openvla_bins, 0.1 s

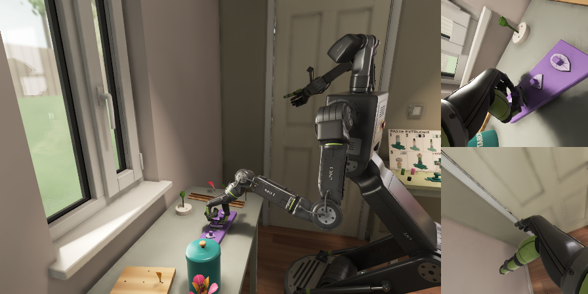R 409 -288 1427, -79 23 57, 59 3 81, 96, tips 15 -12 123, 21 106 124, 4 106 125, -13 107 122, -28 104 102. L -21 302 935, -11 99 -5, 94 9 -34, 2, tips 18 -34 106, 19 -57 108, 6 -44 64, -10 -42 58, -22 -41 52. Base. Camera 577, -2 -96 -27

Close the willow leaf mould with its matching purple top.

128 128 128 128 128 128 255 128 128 128 128 128 128 128 128 128 128 128 128 128 128 128 128 129 128 128 127 130 1 128 128 128 128 128 128 128 128 128 128 128 128 128 128 128 128 128 128
